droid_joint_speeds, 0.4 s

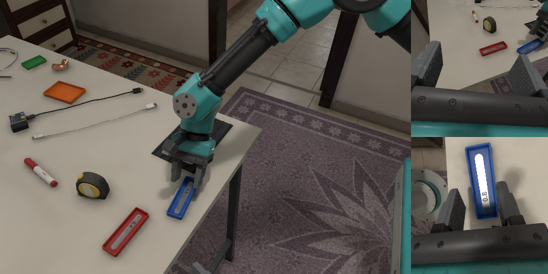R joints -22 56 87 22 36 91, 640 81 60, -3 54 -84, 100 6 0, 46. L joints 38 19 123 105 60 2, 512 382 220, 89 -44 -12, -45 -84 -30, 94. Camera 389 517 694, 30 -65 -70, -92 -40 -2

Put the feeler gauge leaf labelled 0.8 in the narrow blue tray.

[-0.09, -0.43, 0.35, -0.02, -0.01, 0.02, 0.17, 0.00, 0.00, 0.00, 0.00, 0.00, 0.00, 0.00]
